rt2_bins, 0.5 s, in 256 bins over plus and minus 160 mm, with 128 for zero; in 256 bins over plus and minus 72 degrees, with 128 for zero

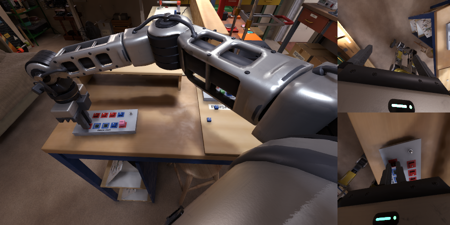R 507 17 42, 0 0 -100, 84 -54 0, 13. L 290 340 316, 0 0 -100, 30 -96 0, 110. Base. Head -34 49. Camera 105 -44 432, 55 -37 -75, -56 -83 0

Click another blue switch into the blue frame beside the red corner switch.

0 123 116 149 129 128 128 188 128 128 128 128 128 128 0 128 128 128 128 128
